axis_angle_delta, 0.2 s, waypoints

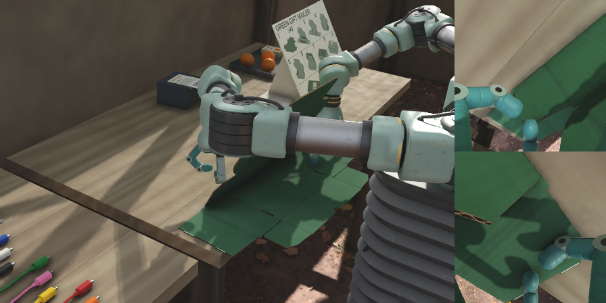R 469 -267 767, -1 6 -100, 22 -97 -6, 84, tips 0 -111 126, 17 9 108, -16 10 108. L 557 144 838, -1 0 -100, -28 -96 0, 83, tips 0 111 127, 16 -9 108, -16 -10 108. Base. Camera -67 1107 1539, 46 -75 -48, -84 -55 5

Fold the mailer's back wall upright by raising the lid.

right position: 0.0 -0.3 -0.8; rotation: -0.97 -0.08 -0.22 2.5; gripper: 8.0; thumb: 0.0 0.6 0.4; index: 0.0 0.0 0.0; middle: 0.0 0.0 0.1
left position: 3.3 1.2 -0.4; rotation: -0.65 0.17 -0.74 5.4; gripper: 8.3; thumb: 0.0 -0.1 0.0; index: 0.0 0.0 0.1; middle: 0.0 0.0 0.0
base: 0.0 0.0 0.0
